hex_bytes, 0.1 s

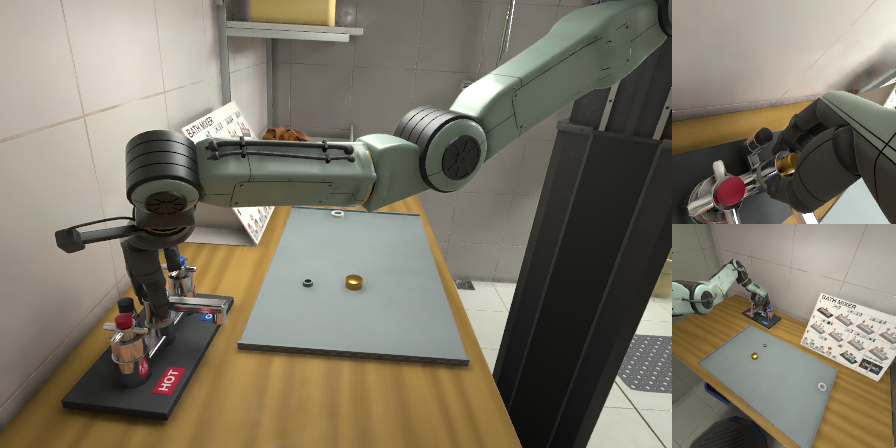R -248 368 511, 3 100 3, -55 0 83, 25, tips 18 33 148, 30 77 150, 7 77 149, -14 51 67. Base. Camera 456, 2 41 91, 100 -5 0

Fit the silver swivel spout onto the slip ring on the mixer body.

7FD8007E2800800800E83800800800800800800800800800800800800800800800
